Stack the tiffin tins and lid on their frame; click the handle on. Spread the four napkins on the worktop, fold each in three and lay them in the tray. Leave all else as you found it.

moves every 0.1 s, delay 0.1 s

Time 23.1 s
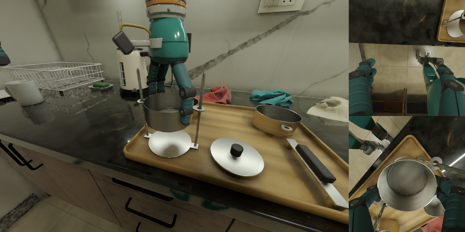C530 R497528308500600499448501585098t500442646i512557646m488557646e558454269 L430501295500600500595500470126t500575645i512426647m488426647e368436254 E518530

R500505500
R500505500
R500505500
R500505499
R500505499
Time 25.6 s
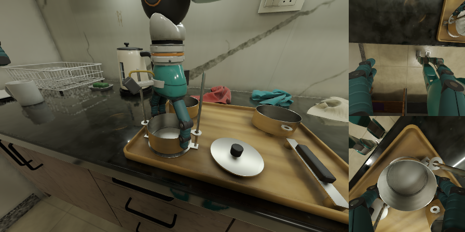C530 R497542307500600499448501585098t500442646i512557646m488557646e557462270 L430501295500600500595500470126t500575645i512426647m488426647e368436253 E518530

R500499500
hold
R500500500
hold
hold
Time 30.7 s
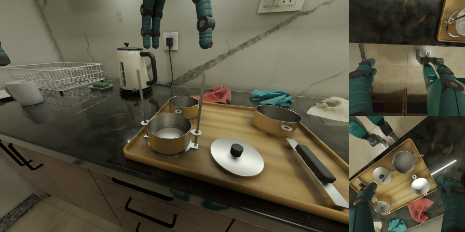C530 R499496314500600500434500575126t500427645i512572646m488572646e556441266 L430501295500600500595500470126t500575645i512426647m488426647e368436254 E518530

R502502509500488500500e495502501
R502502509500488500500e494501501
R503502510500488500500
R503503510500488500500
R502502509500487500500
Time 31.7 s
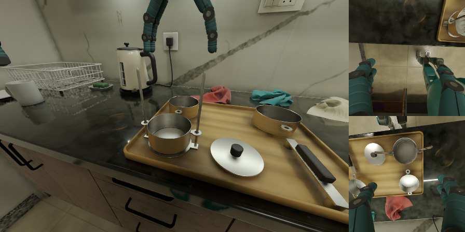C530 R502499325500600500406500535126t500427645i512572646m488572646e550445268 L430501295500600500595500470126t500575645i512426647m488426647e368436254 E518530

R502502509500488500500
R503502509500488500500
R502501509500488500500
R502502510500488500500
R503502510500487500500
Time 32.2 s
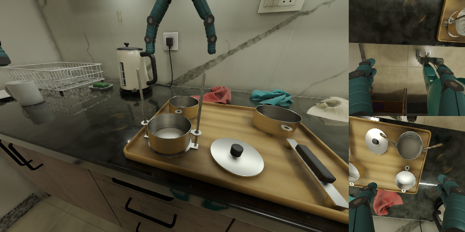C530 R503499330500600500401500512126t500427645i512572646m488572646e545448268 L430501295500600500595500470126t500575645i512426647m488426647e368436254 E518530

R503502509500487500500
R502501509500488500500
R502501509500488500500
R502502509500488500500
R502502509501489499500
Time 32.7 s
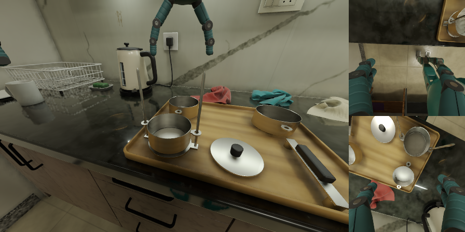C530 R505501335499600500401499485126t500427645i512572646m488572646e537451268 L430501295500600500595500470126t500575645i512426647m488426647e368436254 E518530

R501501505501492499500e465507492
R501500502500496500500e474505494
R500500500e490503498 Le499502500
Re499502500
hold
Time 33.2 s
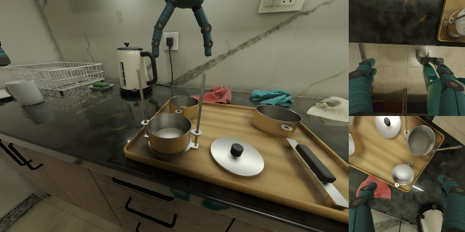C530 R505501337499600500403499475126t500427645i512572646m488572646e524454266 L430501295500600500595500470126t500575645i512426647m488426647e368436254 E518530

hold
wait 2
Rt500505500i500495500m500495500
Rt500506500i500494500m500494500
Rt500506500i500494500m500495500
Rt500504500i500495500m500495500
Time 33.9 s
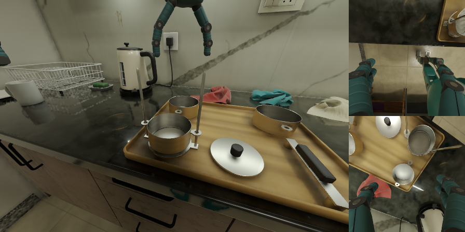C530 R505501337499600500403499476120t500431645i512568647m488568647e524453266 L430501295500600500595500470126t500575645i512426647m488426647e368435253 E518530

Rt500503500i500495500m500495500
Rt500502500i500495500m500495500
Rt500503500i500495500m500495500
Rt500503500i500495500m500495500
Rt500503500i500495500m500495500
Rt500503500i500495500m500495500
Rt500504500i500494500m500495500
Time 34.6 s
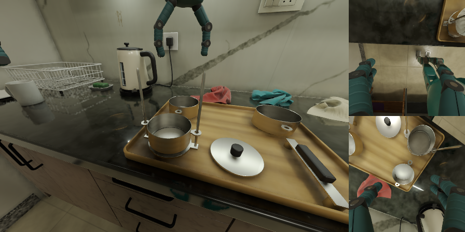C530 R505501337499600500403499476101t500439646i512557646m488557646e524453266 L430501295500600500595500470126t500575645i512426647m488426647e368435253 E518530

Rt500504500i500494500m500495500
Rt500504500i500494500m500495500
Rt500504500i500494500m500495500
Rt500504500i500494500m500495500
Rt500504500i500494500m500495500
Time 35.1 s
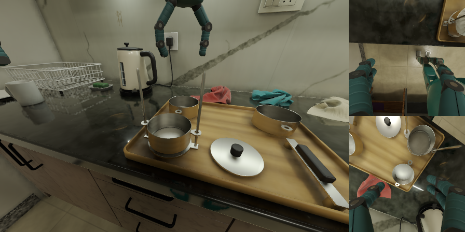C530 R505501337499600500403499476088t500444646i512548646m488550646e524453266 L430501295500600500595500470126t500575645i512426647m488426647e368435253 E518530

Rt500504500i500495500m500495500
Rt500505500i500495500m500495500
Rt500505500i500495500m500495500
Rt500505500i500495500m500495500
Rt500505500i500495500m500495500
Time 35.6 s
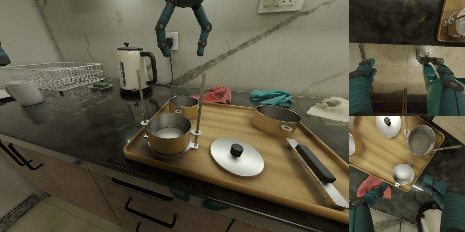C530 R505501337499600500403499476075t500450645i512542646m488544646e524453266 L430501295500600500595500470126t500575645i512426647m488426647e368435253 E518530

Rt500504500i500495500m500495500
Rt500504500i500495500m500495500
Rt500505500i500495500m500495500
Rt500505500i500495500m500495500
Rt500505500i500495500m500495500
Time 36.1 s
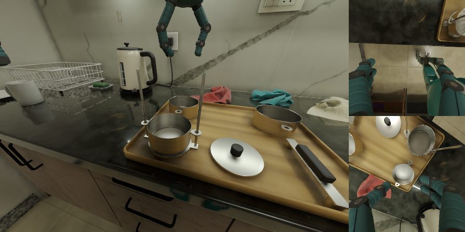C530 R505501337499600500403499476061t500457645i512534646m488536646e524453266 L430501295500600500595500470126t500575645i512426647m488426647e368435253 E518530

Rt500505500i500495500m500495500
Rt500505500i500495500m500495500
Rt500505500i500495500m500495500
Rt500505500i500495500m500495500
Rt500505500i500495500m500495500
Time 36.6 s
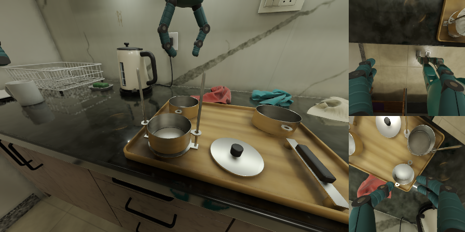C530 R505501337499600500403499476048t500464645i512528646m488530646e524453266 L430501295500600500595500470126t500575645i512426647m488426647e368435253 E518530

Rt500505500i500495500m500495500
Rt500505500i500495500m500495500
Rt500505500i500495500m500495500
Rt500505500i500495500m500495500
Rt500505500i500495500m500495500
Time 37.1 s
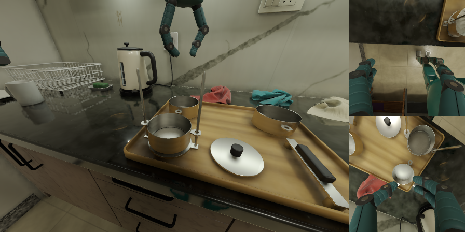C530 R505501337499600500403499476032t500472646i512520646m488522646e524453266 L430501295500600500595500470126t500575645i512426647m488426647e368435253 E518530

Rt500505500i500495500m500495500
Rt500505500i500495500m500495500
Rt500505500i500495500m500495500
Rt500505500i500495500m500495500
Rt500505500i500495500m500495500
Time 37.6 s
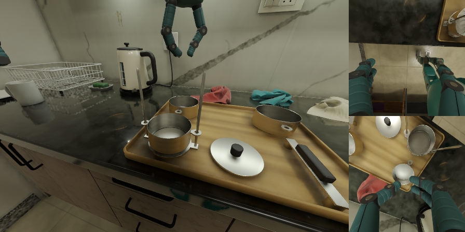C530 R505501337499600500403499476019t500479646i512513646m488516647e524453266 L430501295500600500595500470126t500575645i512426647m488426647e368435253 E518530

Rt500505500i500495500m500495500
Rt500505500i500495500m500495500
Rt500505500i500495500m500495500
Rt500505500m500495500
Rt500505500m500495500
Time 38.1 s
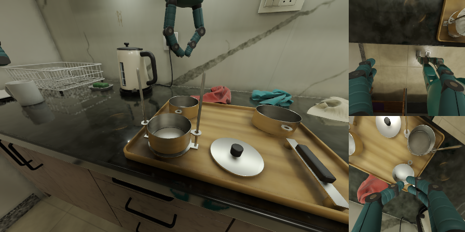C530 R505501337499600500403499476003t500487646i512506647m488508647e524453266 L430501295500600500595500470126t500575645i512426647m488426647e368435253 E518530

Rt500505500m500497500
Rt500505500
Rt500502499i500498499m500498499
Rt500510495i500492496m500492496
Rt500518490i500485493m500485493
Rt500520489i500484492m500484492
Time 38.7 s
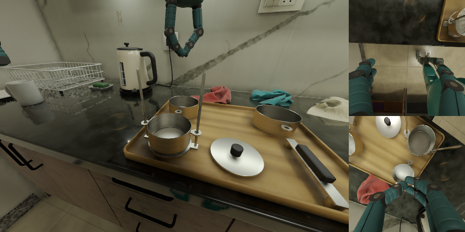C530 R505501337499600500403499476000t500493645i512503646m488503646e524453266 L430501295500600500595500470126t500575645i512426647m488426647e368435253 E518530

Rt500512494i500490496m500490496
Rt500507496i500494497m500494497
Rt500490504i500512504m500512504
Rt500460507i500546507m500546507
Rt500437503i500564503m500564503
Rt500441497i500559497m500559497
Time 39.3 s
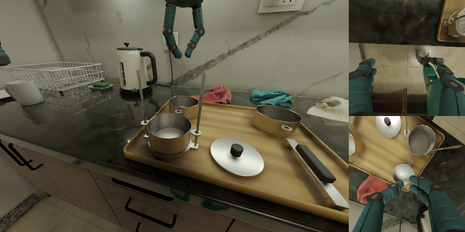C530 R505501337499600500403499476034t500474650i512525652m488525652e524453266 L430501295500600500595500470126t500575645i512426647m488426647e368435253 E518530

hold
Rt500485496i500515495m500515495
hold
Rt500499500
hold
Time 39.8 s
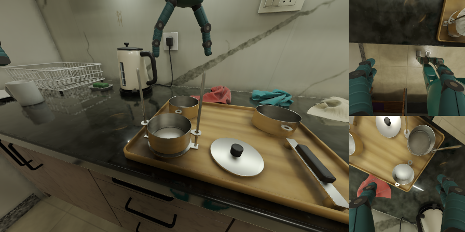C530 R505501337499600500403499476126t500427646i512571647m488571647e524453266 L430501295500600500595500470126t500575645i512426647m488426647e368435253 E518530

hold
hold
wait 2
R501500499e489503496 B500501500
R502500499 B501502500
R501500499 B501503500
